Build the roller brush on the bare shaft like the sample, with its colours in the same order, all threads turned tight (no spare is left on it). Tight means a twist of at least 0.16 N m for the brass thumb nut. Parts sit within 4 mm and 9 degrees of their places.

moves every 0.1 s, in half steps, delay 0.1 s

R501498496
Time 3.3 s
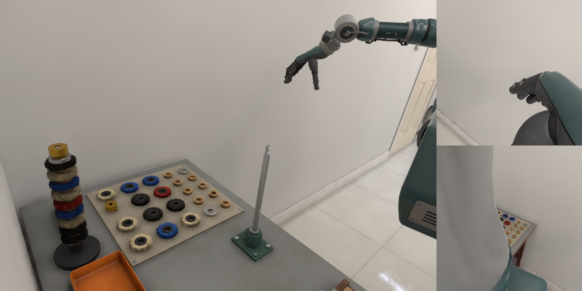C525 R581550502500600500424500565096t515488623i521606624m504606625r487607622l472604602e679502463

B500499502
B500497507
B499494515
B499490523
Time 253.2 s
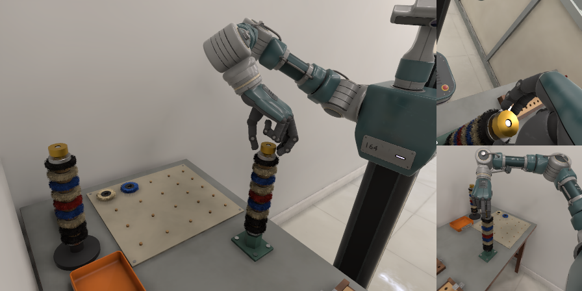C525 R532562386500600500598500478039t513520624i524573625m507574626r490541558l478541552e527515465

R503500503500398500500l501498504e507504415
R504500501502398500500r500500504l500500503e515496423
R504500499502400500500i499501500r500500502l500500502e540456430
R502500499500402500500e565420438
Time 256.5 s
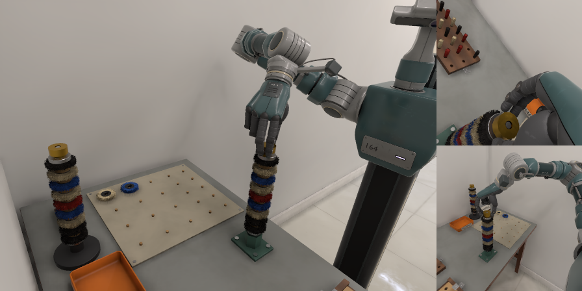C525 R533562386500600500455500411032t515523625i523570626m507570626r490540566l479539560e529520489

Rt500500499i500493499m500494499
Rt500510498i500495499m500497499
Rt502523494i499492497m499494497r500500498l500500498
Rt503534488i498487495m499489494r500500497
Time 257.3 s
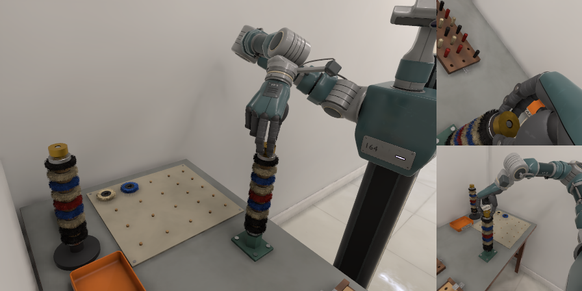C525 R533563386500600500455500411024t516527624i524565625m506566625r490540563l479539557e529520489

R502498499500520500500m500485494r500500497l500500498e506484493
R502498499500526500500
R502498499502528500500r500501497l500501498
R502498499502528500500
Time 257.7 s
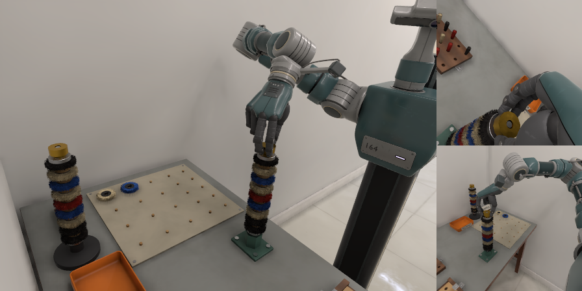C525 R533563386501600500443500418024t513527624i525564625m507567625r490540559l479540554e530517487

R502498500500528502500t508532488l500501498
R502498500500528502500
R502498500500530500500t511532488m498484493r500501499l500501499
R502498500502528500500
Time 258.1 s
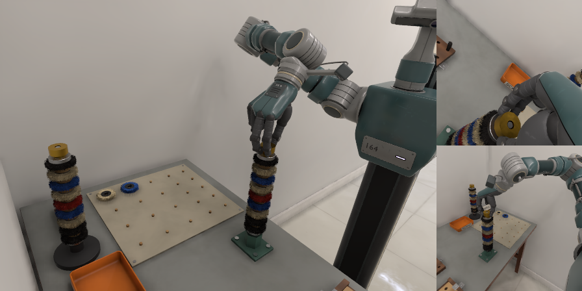C525 R533563385500600500429500429023t510527624i525563625m507567625r490541557l478541552e530514484

R502498500502522500500
R502498500500514500500t513532488r499502499
R501498502500510500500
R501498502500510500500e506488493
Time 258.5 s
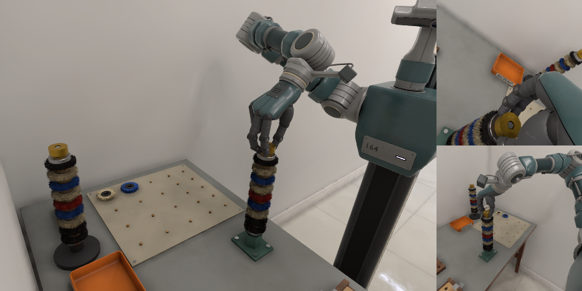C525 R533563385500600500417500444023t510527624i525562625m507567625r490542556l478542551e531511480

R502498500502512500500t513532487i496486495m499483493
R504500501500498500500
hold
R501498502
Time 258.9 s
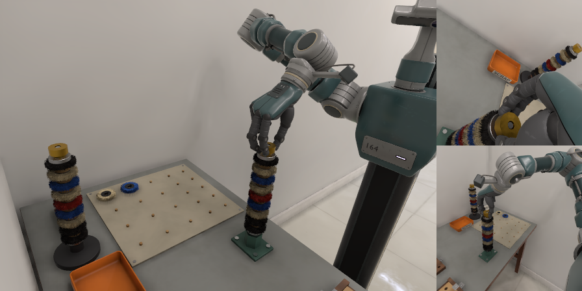C525 R533563385500600500416500446023t513527624i524563625m507567625r490543556l478542551e532510479

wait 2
R502498500t507521494i498490497m499489496
Rt502505499i500498499m500497499
R502496500t500499500i500501500m500501500
Rt500499500i500502500m500501500
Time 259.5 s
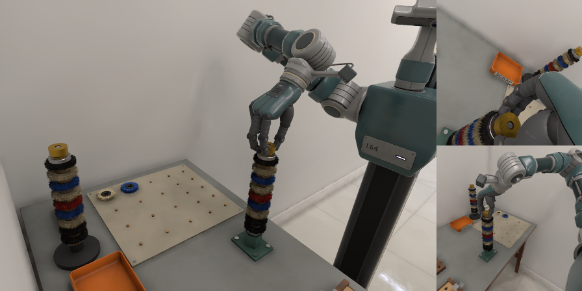C525 R533562385501600500416500445024t514526625i524564625m507567625r490543556l478542551e532510480

Rt500499500i499502500m500502500
R504496501t500499500i500502500m500503500
R504482499t500495499i500507500m500506500r500499502l500499501
R502462500t501490499i500514499m500511499r501496503l500500503
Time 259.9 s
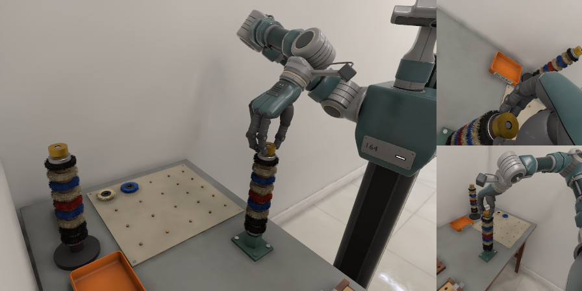C525 R532562386501600500416500446030t514524625i524567626m507570625r490543556l478542551e532510480

R501436504500498500500t501486500i499517500m499514500r500499505l501498505
R498422516500494500500t501486500i500515500m499514500r500499504l501499503
R492434548501488502500i500508500m499508500r500501505l501498503
R482458578501480502500m500503500l501499503
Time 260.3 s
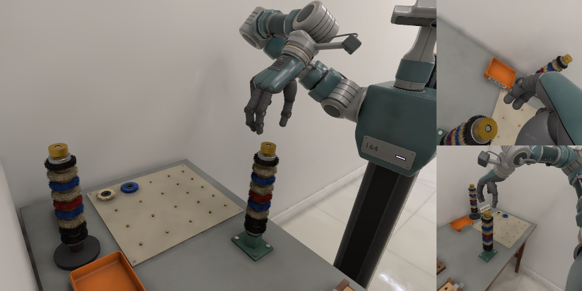C525 R532550387501600500417500444060t515510624i523585626m506585625r490541561l478540555e534508483

R478476596500476500500t500499500r500501503
R477488599500476500500r500500502l500500502
R479492592500478500500
R482494582502482500500r500499501l500500501
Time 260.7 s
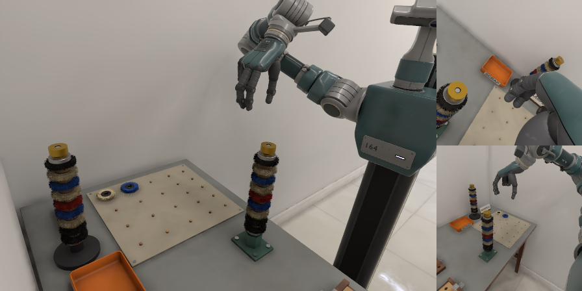C525 R526543409500600500429500430068t515506624i524588625m506588625r490541565l479539559e535520502

R486494563502488500500r500499501
R494496542502494500500
R497496520
R501498504500498500500
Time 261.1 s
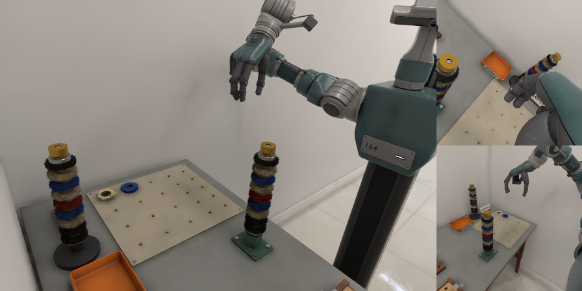C525 R523542422500600500435500424067t515506624i524588625m506588625r490540566l479539559e538531513

hold
hold
hold
hold
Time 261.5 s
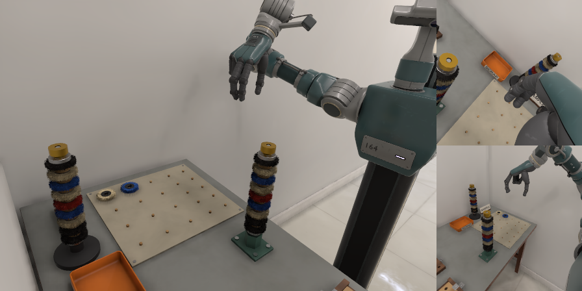C525 R523542422500600500435500424067t515506624i524588625m506588625r490540566l479539559e538531514

hold
hold
hold
hold
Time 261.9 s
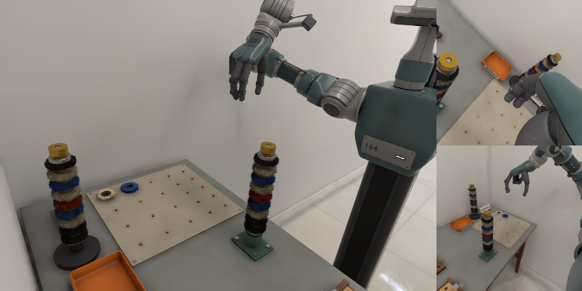C525 R523542422500600500435500424067t515506624i524588625m506588625r490540566l479539559e538531514

hold
hold
hold
hold
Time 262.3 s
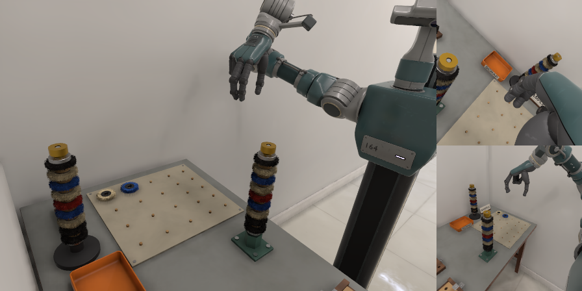C525 R523542422500600500435500424067t515506624i524588625m506588625r490540566l479539559e538531514

done
